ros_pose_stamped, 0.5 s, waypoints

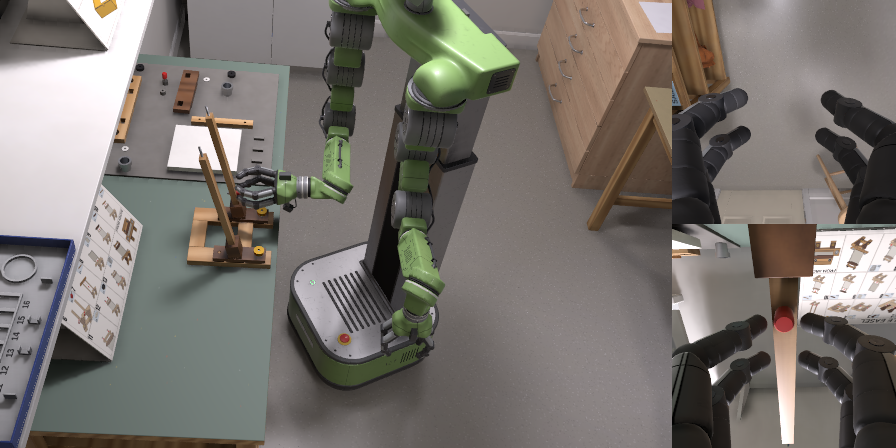R 445 -52 136, 89 -44 -9, 44 90 0, 26, tips 18 -21 146, 18 21 146, -18 20 146, -18 -21 146. L 241 504 44, 0 0 -100, -88 47 0, 59, tips 19 38 146, 18 -38 146, -18 -38 146, -18 38 146. Base. Camera 945 1208 1579, -36 -55 -76, -89 44 10
right_pose: {position: {x: 0.4449, y: -0.0525, z: 0.1362}, orientation: {x: 0.168, y: 0.718, z: -0.152, w: 0.658}}
right_gripper: {position: 0.0264}
right_thumb: {thumb_x: 0.0181, thumb_y: -0.0209, thumb_z: 0.1459}
right_index: {index_x: 0.0184, index_y: 0.0215, index_z: 0.1464}
right_middle: {middle_x: -0.0184, middle_y: 0.0201, middle_z: 0.1461}
right_ring: {ring_x: -0.0184, ring_y: -0.0206, ring_z: 0.1462}
left_pose: {position: {x: 0.2408, y: 0.5038, z: 0.0439}, orientation: {x: 0.516, y: -0.857, z: 0.001, w: 0.002}}
left_gripper: {position: 0.0595}
left_thumb: {thumb_x: 0.0188, thumb_y: 0.0377, thumb_z: 0.1464}
left_index: {index_x: 0.0184, index_y: -0.0378, index_z: 0.1464}
left_middle: {middle_x: -0.0184, middle_y: -0.0383, middle_z: 0.1464}
left_ring: {ring_x: -0.0184, ring_y: 0.0376, ring_z: 0.1463}
base: {forward: 0.0000, left: 0.0000, turn_left: 0.000}

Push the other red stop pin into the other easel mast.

right_pose: {position: {x: 0.4078, y: -0.0344, z: 0.1446}, orientation: {x: 0.168, y: 0.719, z: -0.152, w: 0.657}}
right_gripper: {position: 0.0262}
right_thumb: {thumb_x: 0.0180, thumb_y: -0.0210, thumb_z: 0.1459}
right_index: {index_x: 0.0184, index_y: 0.0217, index_z: 0.1464}
right_middle: {middle_x: -0.0184, middle_y: 0.0202, middle_z: 0.1461}
right_ring: {ring_x: -0.0184, ring_y: -0.0204, ring_z: 0.1461}
left_pose: {position: {x: 0.2407, y: 0.5037, z: 0.0439}, orientation: {x: 0.516, y: -0.857, z: 0.001, w: 0.002}}
left_gripper: {position: 0.0599}
left_thumb: {thumb_x: 0.0188, thumb_y: 0.0379, thumb_z: 0.1465}
left_index: {index_x: 0.0184, index_y: -0.0386, index_z: 0.1465}
left_middle: {middle_x: -0.0184, middle_y: -0.0387, middle_z: 0.1465}
left_ring: {ring_x: -0.0184, ring_y: 0.0383, ring_z: 0.1465}
